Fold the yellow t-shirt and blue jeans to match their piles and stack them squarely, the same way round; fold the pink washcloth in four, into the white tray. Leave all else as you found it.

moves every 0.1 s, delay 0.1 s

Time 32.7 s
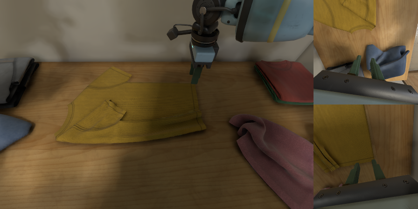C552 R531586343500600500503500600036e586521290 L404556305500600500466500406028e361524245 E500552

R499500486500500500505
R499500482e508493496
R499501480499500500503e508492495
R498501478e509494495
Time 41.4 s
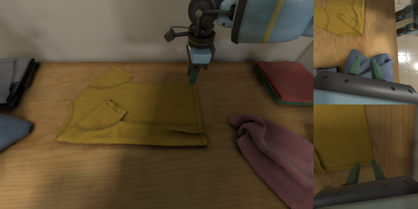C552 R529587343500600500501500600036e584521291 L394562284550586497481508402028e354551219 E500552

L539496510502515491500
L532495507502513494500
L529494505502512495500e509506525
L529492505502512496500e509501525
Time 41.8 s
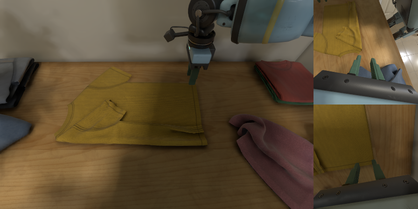C552 R529587343500600500501500600036e584521291 L410561288560579487461514409028e359560234 E500552

L529490504502512497500e510499527
L530490504502512498500e511497528
L529490504502512499500e512494528
L527491505501511500500e512491527
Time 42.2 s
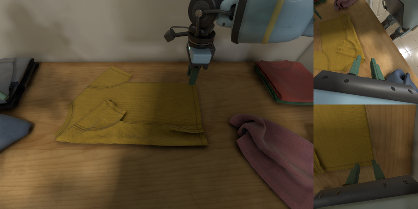C552 R529587343500600500501500600036e584521291 L423557290560577478446518418028e363559246 E500552

L526493507501509502500e513487527
L525494510501506504500e513487525
L523496514501504505500e514483525
L522499517501502506500e514483523
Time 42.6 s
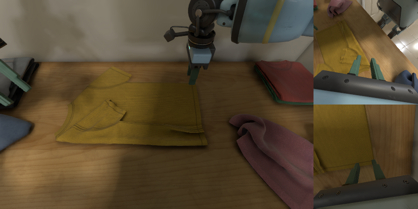C552 R529587343500600500501500600036e584521291 L435554293554579471434518427028e369555258 E500552

L519501519502499507500e514481521
L516503521502497509500e513481518
L514504522502496509500e513480517
L512504523503496509500e513481515
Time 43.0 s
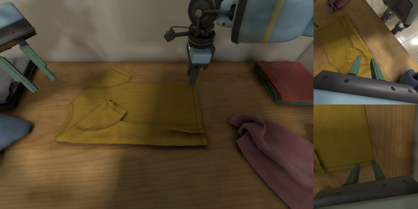C552 R529587343500600500501500600036e584521291 L443554302544585472432511427028e375547267 E500552

L509504523503495510500e513482513
L507504522503494510500e512481511
L504505522504494510500e510481509
L502504521505494510500e509481507
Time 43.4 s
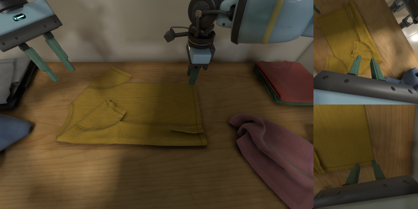C552 R529587343500600500501500600036e584521291 L447556312532592478436504423028e381539273 E500552

L501502519505494509500e509482506
L500500518504495508500e509482505
L498501517504495509500e509484505
Re500501500 L497500516505495508500e508485504
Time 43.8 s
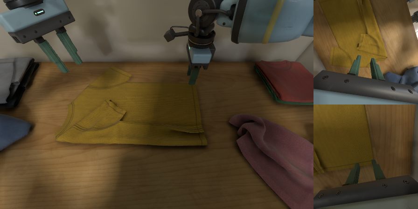C552 R529587343500600500501500600036e584521291 L448557320520597486443500418028e385531276 E500552

L496500515504495507500e507488503
L496498514504496507500e507486502
L496497512504497506500e506486501
L496499510503497506500e505491501
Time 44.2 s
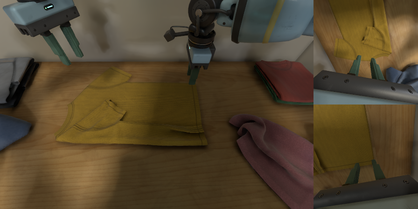C552 R529587343500600500501500600036e584520291 L446557327509599494449499414028e388524278 E500552

L496498509503497505500e505491501
L497498507503497504500
L497498505502498503500
L498498504501499502500
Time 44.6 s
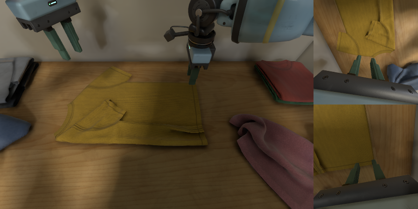C552 R529586343500600500501500600036e584520291 L444555331502600498453500412028e391520278 E500552

L499500502501499501500
L499500501
L499500500
hold
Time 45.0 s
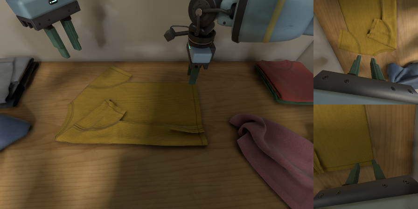C552 R529586343500600500501500600036e584520291 L444555332500600500454500411028e391519278 E500552

hold
R500501500 L504504507500501500500
L507509514
R501502501 L510513518500501500500
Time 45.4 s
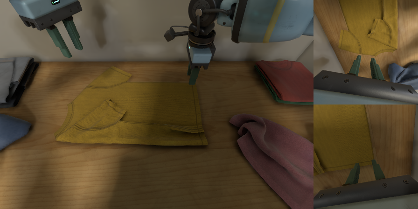C552 R529586343500600500501500600036e584520291 L445556334500600500453500412028e392519279 E500552

R501503502500500500497 L511515520500502500500e517504511
R500503502 L512517521e519503511
R500502501 L512520522500502500500
R501503501 L512523522500502500500
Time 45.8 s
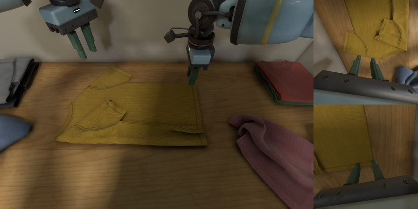C552 R529588344500600500501500600033e584521291 L449564343500600500451500413028e399522284 E500552

R501502502500500500497 L513522523501502500497
R500503501 L512524522501502500500
R500503501 L511525520501502500500
R500503501 L510526518
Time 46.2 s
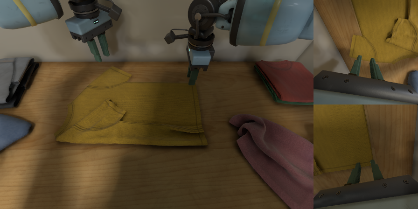C552 R529589344500600500501500600030e583522291 L455574353500600500448500414025e409527289 E500552

R500503501500500500497 L510526517500501500500
R500503501 L508525514500501500500
R501502501 L507523512
R500502501 L506520510501501500500
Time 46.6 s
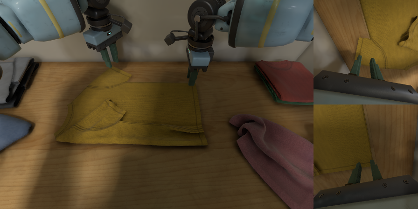C552 R529590345500600500501500600027e583523292 L459585359500600500447500415025e419533292 E500552

R500502501 L505517508
R500501500 L503511505
hold
hold
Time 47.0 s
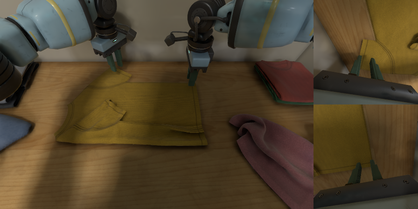C552 R529591345500600500501500600027e583523292 L460591362500600500446500416025e424537294 E500552

hold
R501503500 L500502500
R501506501 L500506500
R501509501 L500509501e502501501
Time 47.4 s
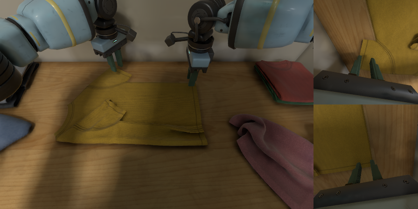C552 R530592345500600500501500600027e583523292 L460592362500600500446500416025e424537294 E500552

R501509501 L500510501
R502510502 L501509500
R502510502 L501510500
R502509501 L500509501
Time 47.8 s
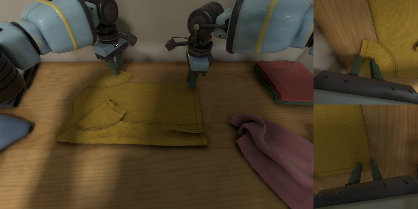C552 R530596346500600500501500600027e583526292 L460596362500600500446500416025e425538294 E500552

R501507501 L500507501
hold
R500501500500500500497 L500501500
R501502501500500500496
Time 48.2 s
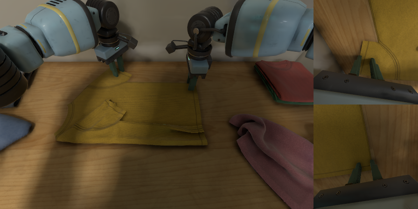C552 R531598346500600500501500600025e583527293 L461598363500600500446500416025e425540294 E500552

hold
R500502500500500500503
hold
hold
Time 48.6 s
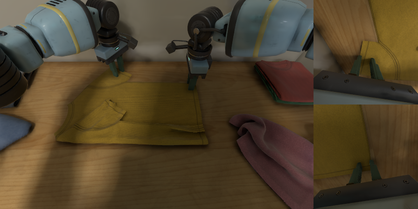C552 R531598346500600500501500600026e583527293 L461598363500600500446500416025e425540294 E500552

hold
R500502498500500500494 L499501499500500500495
R500502496500500500490 L498501497500500500490
R501502496 L498501497
R501502497500500500494 L498501497499500500490
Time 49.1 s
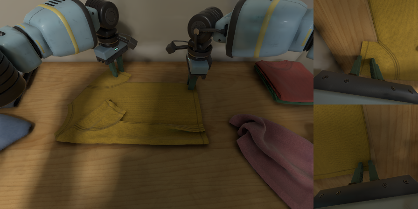C552 R531598345500600500501500600016e584527292 L460598362500600501446500416025e424539294 E500552

R500502497 L498501497
R500502497500500500497 L498501498500500500491
R500502497 L498501499500500500492
R501502498 L499501499
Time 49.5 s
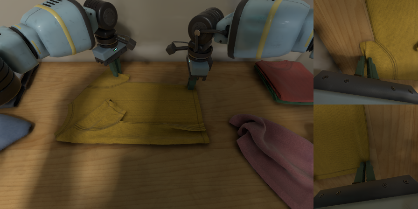C552 R530598344500600500501500600005e585527292 L459598361500600500446500416009e422539293 E500552

hold
hold
R500502499499500500495 L500501500500500500495
hold
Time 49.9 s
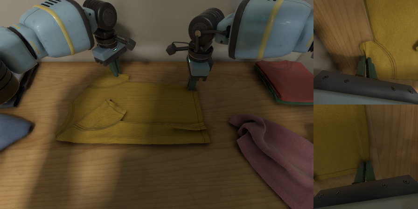C552 R531598344500600501501499600005e585526292 L459598361500600500446500416005e421539293 E500552

hold
hold
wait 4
R501500499501500500500 L500495499500497501500
R501497499 L500488497500494502500
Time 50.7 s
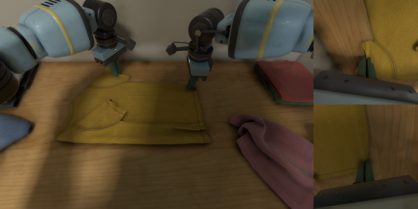C552 R531598344500600500501500600002e585527292 L459598360500600500447500416003e421539293 E500552

R500494498501500500500 L500483495501492502500
R500492498501500500500 L500481493501492502500
R500492497502500500500 L499480491501491503500
R500492497 L500480489501490503500
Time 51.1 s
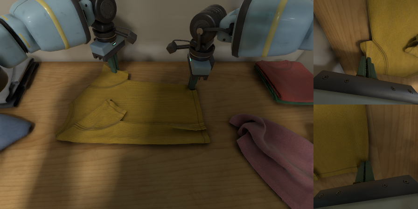C552 R531595343500600502501498600002e586525291 L459590358496600501457500410003e419536293 E500552

R500492496501500500500e503489497 L499481485500490503500e490486497
R500492495502501500500e503490497 L499480483500490503500e490485496
R500492493 L499481480500489504500e489487495
R501493493502500500500 L500483478501489504500e488488495
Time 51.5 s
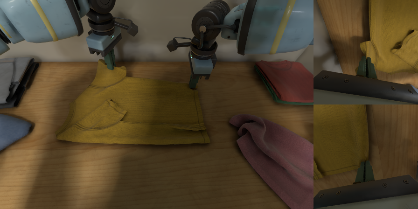C552 R531592341500600505501495600002e588522290 L459582351491600502471499404003e415530291 E500552

R500494493 L500485476501489504500e488488495
R500494492502500499500 L499488474500488503500e489491495
R500494491 L499490473500487503500e488491494
R500497491502500500500 L499494471500488503500
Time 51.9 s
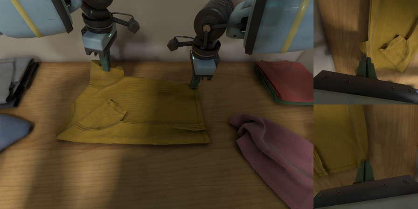C552 R531589337500600508501492600002e591519288 L459576340486599501489500401003e409525289 E500552

R500499491 L499497471500488501500
R500500491502500500500 L499501472500488498500
R500500492 L499504473500488496500
R500502492502500500500 L499507473501488496500
